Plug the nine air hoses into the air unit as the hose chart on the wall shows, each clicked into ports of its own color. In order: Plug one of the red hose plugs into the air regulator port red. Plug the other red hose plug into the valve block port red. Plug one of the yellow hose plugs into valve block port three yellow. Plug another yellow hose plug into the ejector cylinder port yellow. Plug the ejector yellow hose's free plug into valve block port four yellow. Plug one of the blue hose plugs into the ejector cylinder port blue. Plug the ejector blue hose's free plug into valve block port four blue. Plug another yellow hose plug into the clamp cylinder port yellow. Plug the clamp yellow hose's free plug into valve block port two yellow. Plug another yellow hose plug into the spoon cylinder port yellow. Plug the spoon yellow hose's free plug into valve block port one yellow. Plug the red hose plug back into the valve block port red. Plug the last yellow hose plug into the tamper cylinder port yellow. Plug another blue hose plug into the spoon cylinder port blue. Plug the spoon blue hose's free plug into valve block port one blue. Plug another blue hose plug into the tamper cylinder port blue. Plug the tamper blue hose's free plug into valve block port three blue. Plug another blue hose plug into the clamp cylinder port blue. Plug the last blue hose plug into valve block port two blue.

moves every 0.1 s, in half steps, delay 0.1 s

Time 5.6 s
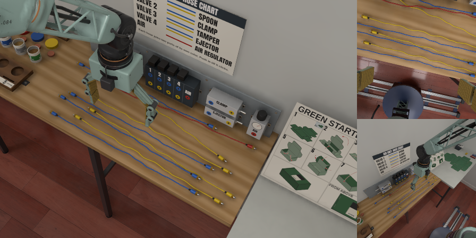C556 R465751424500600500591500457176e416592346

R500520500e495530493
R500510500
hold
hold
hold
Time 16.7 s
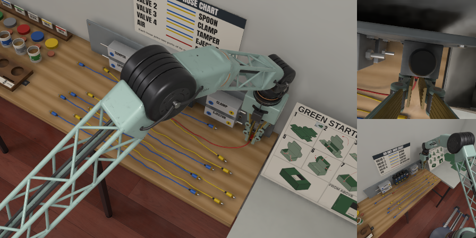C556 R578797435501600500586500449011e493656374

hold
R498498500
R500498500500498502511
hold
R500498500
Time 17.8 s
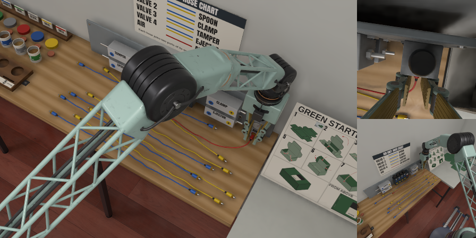C556 R578797435500600500586500449022e493655374

R452466481500486500500
R424480498500476500500
R397494526498466500500
R388500551498460500500
R384508567498458502500
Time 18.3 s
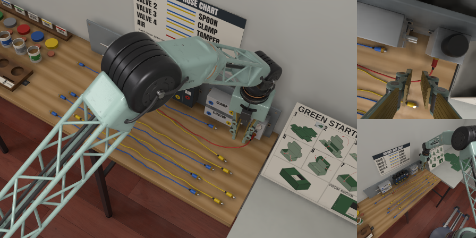C556 R560791436501600501595499467022e480642374

R384510567497460504500
R386508567499458504500
R384508569499458504500
R384508569500458502500
R386508567500458502500
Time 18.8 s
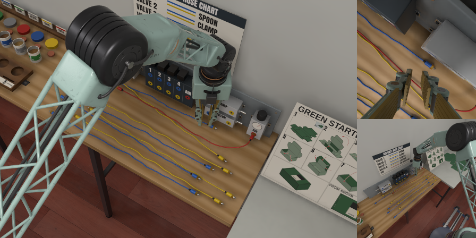C556 R530793453501600500600499505022e463637385

R386506567499458504500
R386508567501460504500
R384508569501460504500
R384508567501460504500
R386510567501458504500
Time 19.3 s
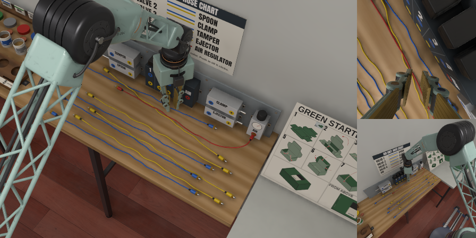C556 R499795471501600500591499542022e447636396

R386510567502458502500
R386510567502458502500
R386512565502460502500
R397510561501464504500
R408510554501468504500
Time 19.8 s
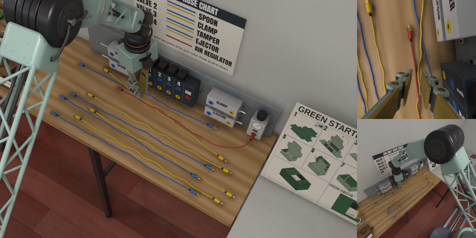C556 R469798488501600500569499572022e431638407

R432508541502476502500
R452506530502486502500
R476502515502494502500
hold
hold
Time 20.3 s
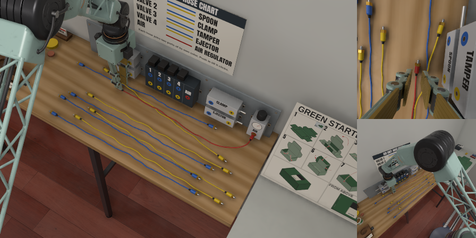C556 R455800497501600499557500582022e424640411

hold
R500520500
R500536500500502502500
R502542500
R502528500
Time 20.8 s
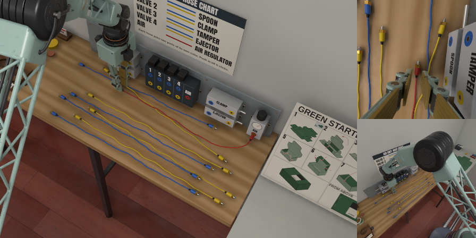C556 R455805497500600499557501582022e426643413

R500514502
hold
R500500500
R500500500502500500478
hold
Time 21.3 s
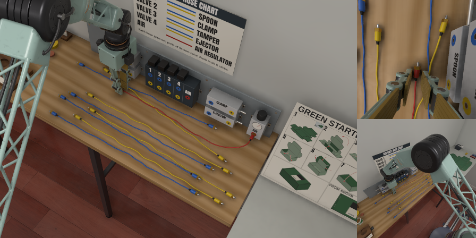C556 R456807497500600500557500582022e427644414

hold
R500500500
hold
hold
hold
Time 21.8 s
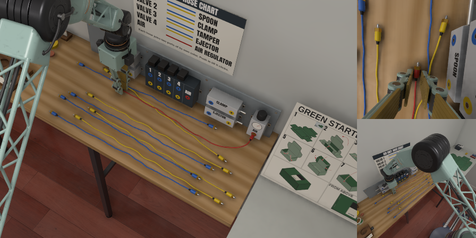C556 R455807497500600500557500582012e427644413

hold
hold
hold
R500480500500506500500
R505458497500514500500
R525448481498530500500
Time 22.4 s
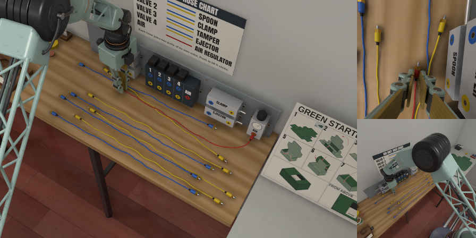C556 R456803496500600501561500579011e426642412

R551456467498546500500
R569470455500554502500
R578478448500556502500
R580484446498556500500
R580486446498558500500
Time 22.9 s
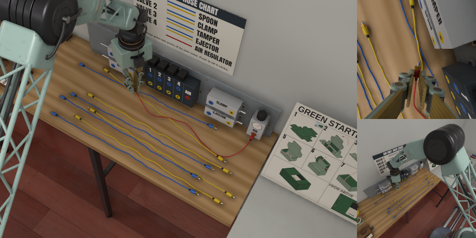C556 R473795485499600501591500542011e435635402

R580488446498558498500
R580490446496556497500
R580488446496556497500
R580488446498556498500
R580488446498556498500
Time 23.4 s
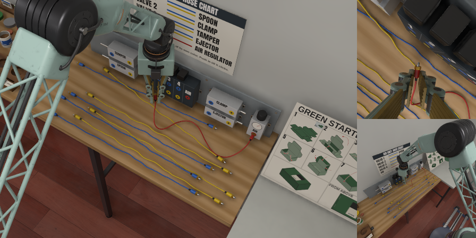C556 R494792471499600501600501490011e446633393

R579490450498556498500
R580496464498552500500
R573500484498546500500
R553504509498528498500
R531504524499512496500
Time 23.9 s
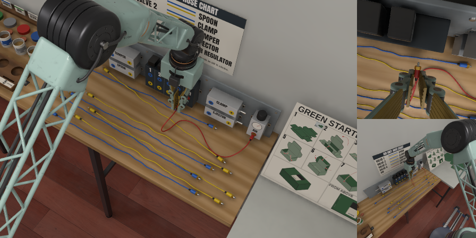C556 R513791464498600500586502450011e457636389

R513504522
R503502510
hold
hold
hold
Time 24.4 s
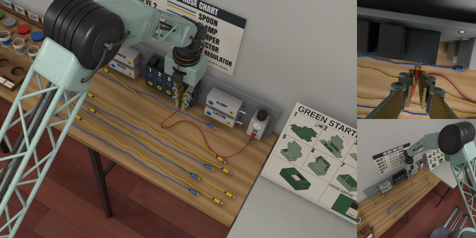C556 R515791467501600500586500449011e457637391

R501500504
R505500511
R506500513
R507500511
R507500511
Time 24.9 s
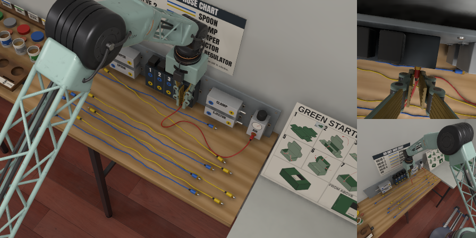C556 R516791469500600500586500449011e458639392

R507500511
R508500513
R510500517
R510500517
R511500520
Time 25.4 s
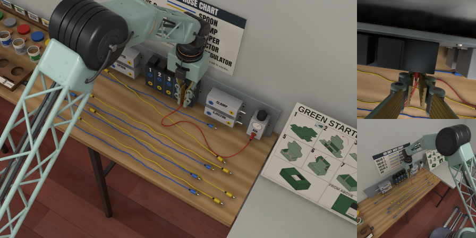C556 R517791471499600499586500449011e459641394

hold
R507500511
R503500506
R500500502
R500500500
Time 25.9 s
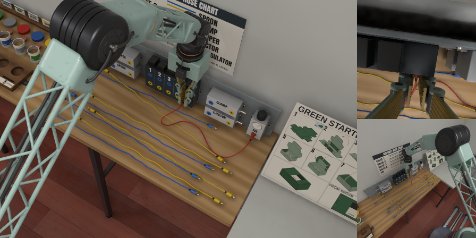C556 R517791471500600499586500449011e458641393

R498500500
hold
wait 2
R500500500500498500511
hold
hold
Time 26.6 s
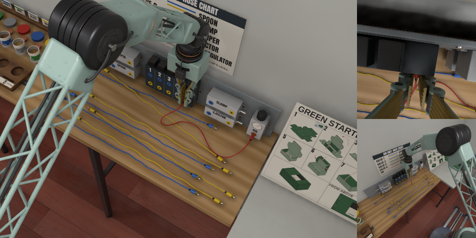C556 R517791471500600500586500449018e458640393

hold
hold
hold
R493482489500502500497
R488466472500506500500
R493464447502524500500
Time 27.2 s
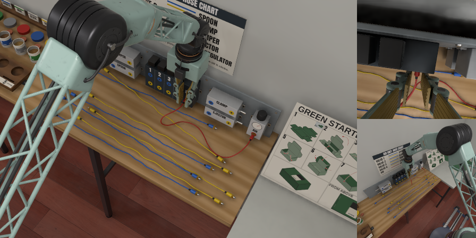C556 R516788468501600500585499448019e456637391

R510482427500542502500
R531498417500554502500
R549506420500558502500
R557514423498560502500
R559518425498558502500
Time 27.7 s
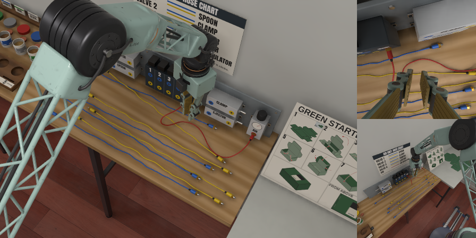C556 R524787448500600501552501415019e461631379

R557518425498558500500
R559520423498558500500
R557522425498558500500
R557522425498558500500
R557522423496558497500
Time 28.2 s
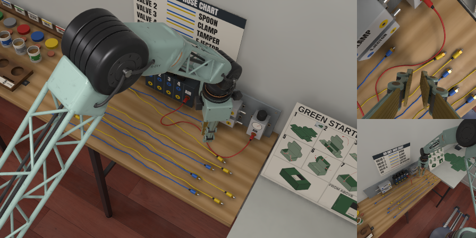C556 R539792429499600501501501400019e472632369

R557524425496558497500
R556524427498556500500
R554522429498554500500
R545518439498542498500
R530516458498530498500
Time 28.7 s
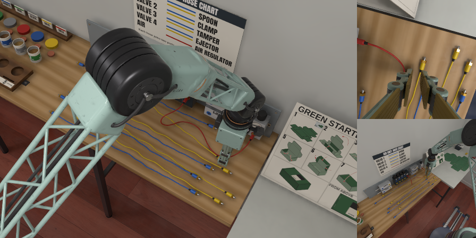C556 R554798410499600501453500412019e482635360

R515510478
R507504493498504498500
R500500500
hold
hold
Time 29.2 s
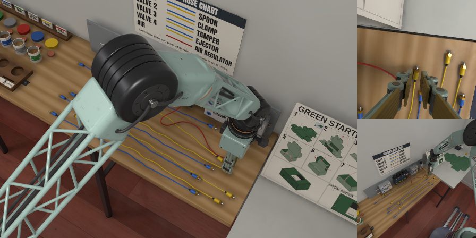C556 R556800407500600501448500415019e483635359

hold
R502518500
R502536500
R502542500
R500530500
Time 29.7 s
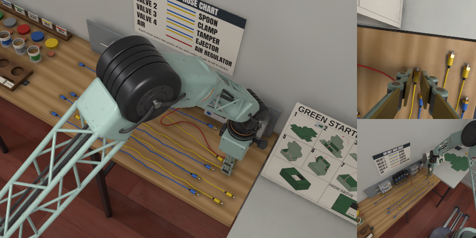C556 R556806407499600500448500415019e486638361

R495514503
R487506508
R483500510
R485500510
hold
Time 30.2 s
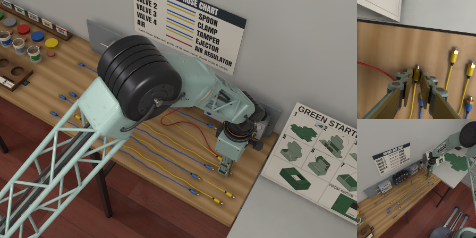C556 R553808409500600500448500415019e485638363

R496500501
hold
hold
hold
hold
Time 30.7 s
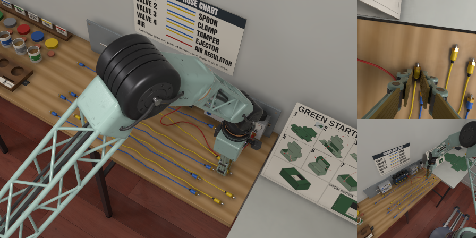C556 R553808409500600500448500415019e485638363

R500498500
R500498500500498500500
R500498500
hold
R500500500500500500481
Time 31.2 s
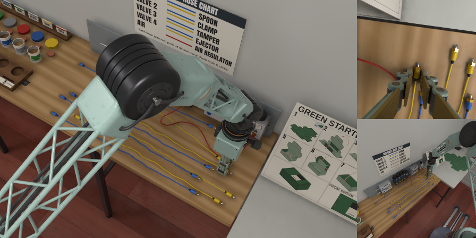C556 R553807409500600500448500414019e484638363

hold
hold
hold
hold
hold
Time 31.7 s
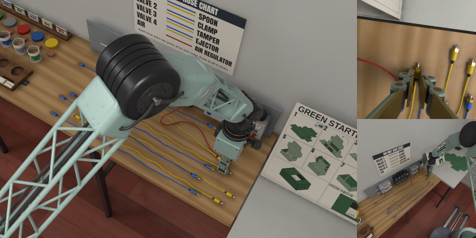C556 R553807409500600500448500414011e484638363

R500480500500496500500
R495460503500490500500
R477446523500476500500
R455452546498462500500
R434462568498452500500
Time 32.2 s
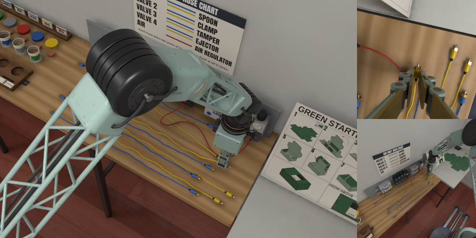C556 R548798414501600501463501407011e478633363

R422470582498446502500
R415476587500444502500
R417474588500444502500
R418472586502446502500
R418474586501446504500
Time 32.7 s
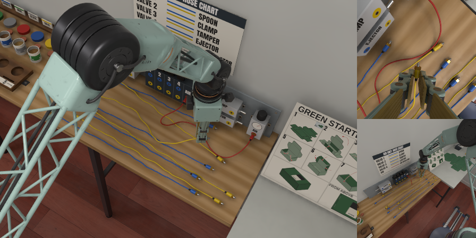C556 R527790436502600499513499401011e463628374

R416478585501444504500
R415480587501444504500
R415488587501444504500
R415496587502444502500
R415504587502446502500
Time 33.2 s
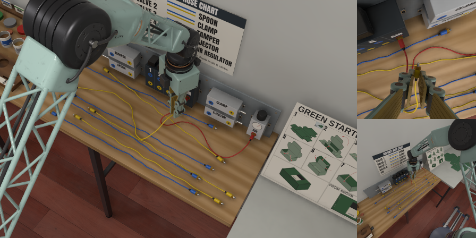C556 R504786459501600499561498420011e449628385

R422516584504448503500
R456540571504452503500
R493560554504462503500
R515554538503478505500
R518530529504492503500
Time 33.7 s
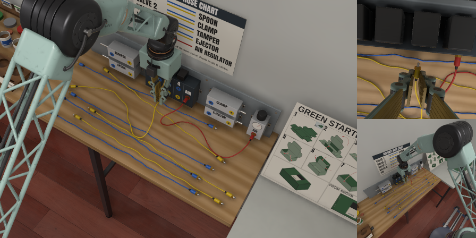C556 R495796476500600498586499449011e447638398

R514508516
hold
hold
hold
hold
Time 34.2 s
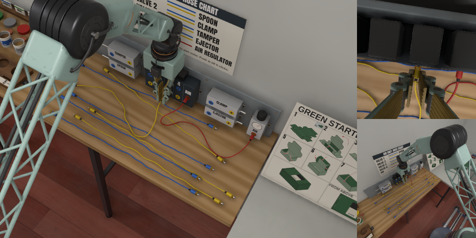C556 R497797478500600500586500449011e448639399

hold
hold
hold
hold
hold
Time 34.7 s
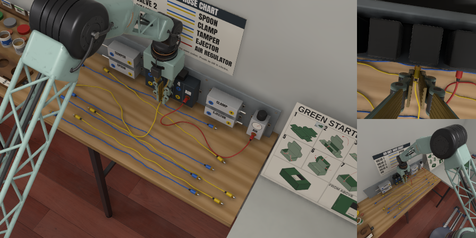C556 R497797478500600500586500449011e448639399

hold
hold
hold
hold
hold
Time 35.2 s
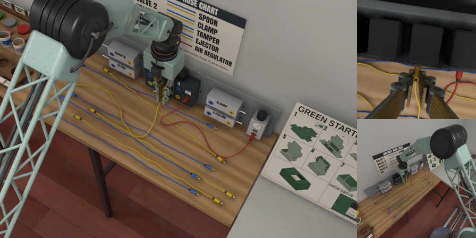C556 R497797478500600500586500449011e448639399

hold
hold
hold
hold
hold
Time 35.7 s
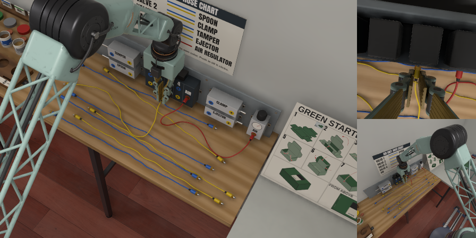C556 R497797478500600500586500449011e448639399

hold
hold
hold
hold
hold
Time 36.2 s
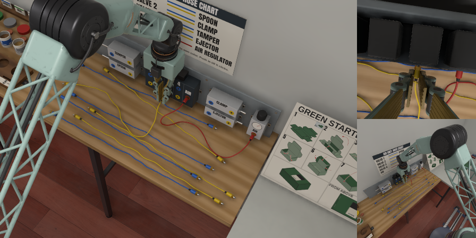C556 R497797478500600500586500449011e448639399

hold
hold
hold
hold
hold
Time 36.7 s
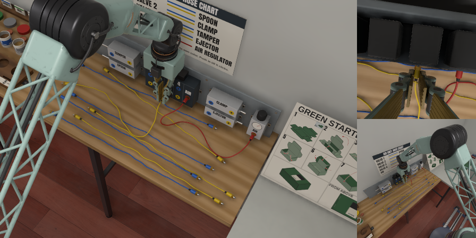C556 R497797478500600500586500449011e448639399

hold
hold
R501500504
R505500509
R507502511
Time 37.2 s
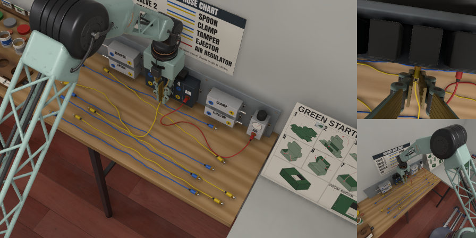C556 R497797478500600500586500449011e448639399

R507502511
R507500511
R507498511
R508500513
R510500515
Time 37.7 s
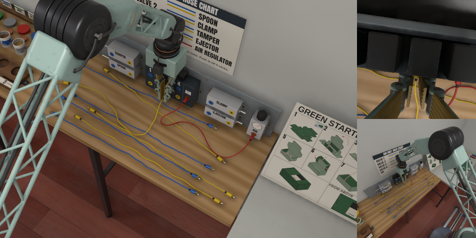C556 R498797481499600499586500449011e450642401

R510500517
R510500517
R508500513
hold
R503500505
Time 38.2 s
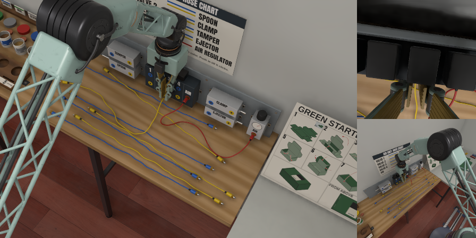C556 R499797482499600498586500449011e450644402

R500500500
R498500498
hold
R498498498
hold
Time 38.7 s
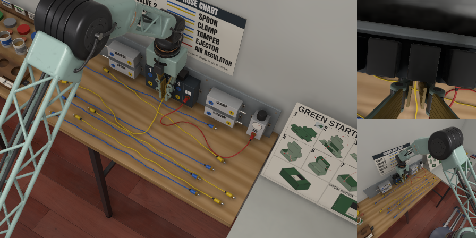C556 R499798482500600500586500449011e450642401

hold
hold
hold
R500498500
R500498500500500500511
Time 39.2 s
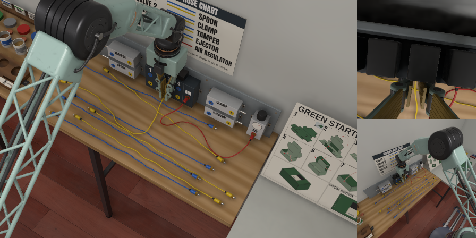C556 R499797482500600500586500449011e450642401

hold
hold
hold
hold
hold
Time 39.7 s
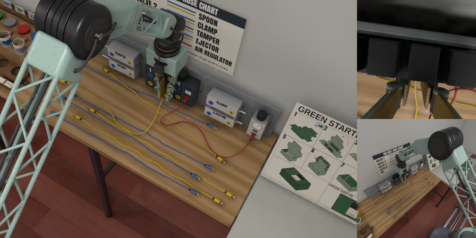C556 R499797482500600500586500449022e449642401

hold
hold
R495484493500500500497
R491464481500504500500
R487446460500518500500
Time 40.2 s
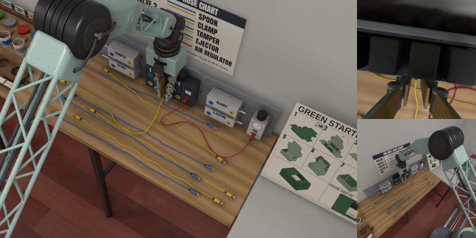C556 R498794480500600500585500448019e448639399

R493446445500536500500
R521466434500548502500
R552484430498552502500
R570500429497554504500
R572500429498554502500
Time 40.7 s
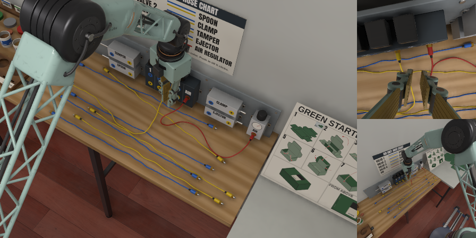C556 R504786465500600501561500421019e448630389

R572498429498554500500
R572502429498554500500
R570506429498554500500
R570512429498552500500
R570516431496552499500
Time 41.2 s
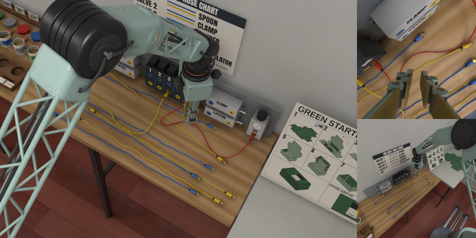C556 R525787445499600501511501401019e462630377

R570518431496554497500
R570520433498554498500
R570518431498552498500
R570518431498552498500
R568520431498554498500
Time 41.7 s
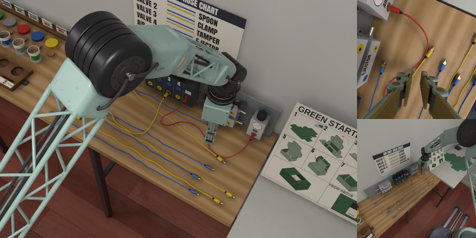C556 R543792427499600501463500407019e474633368

R566520432498552498500
R563518438498546498500
R549518452498536498500
R533516468498522498500
R516512486498510498500
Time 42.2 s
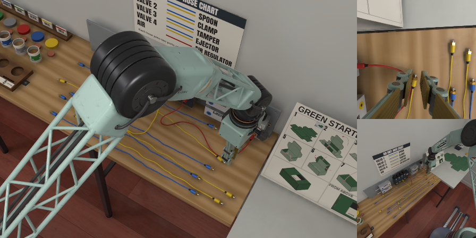C556 R557797413499600501431500427019e483636361

hold
hold
R498498500498500498500
hold
hold
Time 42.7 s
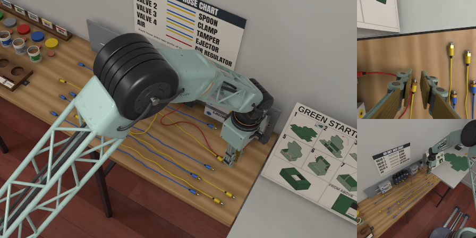C556 R558798412500600500430500429019e483637362

R500520502496498497500
R500540502495498495500
R499548504495500495500
R498536502
R491520507
